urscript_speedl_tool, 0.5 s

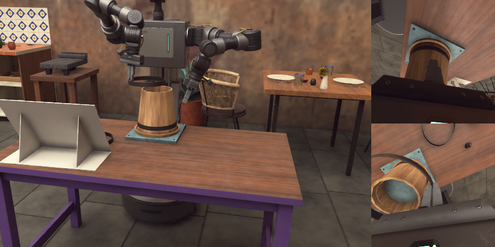R -268 352 1707, -10 99 1, -93 -10 36, 2. L 5 462 1696, -38 93 -1, 3 0 -100, 0. Base. Camera 1380, 1 33 95, 100 -2 0

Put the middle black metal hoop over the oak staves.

speedl(in_tool([0.004, -0.078, 0.003, -0.05, 0.01, -0.70]), a=5) # right
rq_move(255) # right
speedl(in_tool([-0.012, 0.000, -0.054, -0.01, 0.00, -0.01]), a=5) # left
rq_move(255) # left
set_base([0.000, 0.000, 0.000])
